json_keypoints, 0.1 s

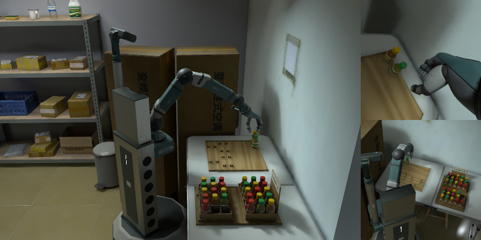R 564 -371 165, -8 -16 -98, 92 -40 0, 37, tips 15 21 124, 22 73 126, 4 73 125. Base. Camera -965 -1462 1063, 59 70 -41, 76 -65 -2
{"arm": {"points": [572.5, -352.2, 282.9, 537.2, -359.8, 164.9, 589.8, -382.8, 164.6], "thumb": [14.9, 20.5, 124.5], "index": [21.5, 73.2, 125.7], "middle": [3.7, 72.8, 125.5]}, "base": [0.0, 0.0, 0.000]}

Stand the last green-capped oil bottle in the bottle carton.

{"arm": {"points": [612.0, -336.0, 268.4, 577.7, -345.8, 150.3, 631.4, -365.8, 150.3], "thumb": [15.2, 20.4, 124.5], "index": [21.5, 73.1, 125.7], "middle": [3.7, 72.7, 125.4]}, "base": [-0.3, 0.0, 0.000]}
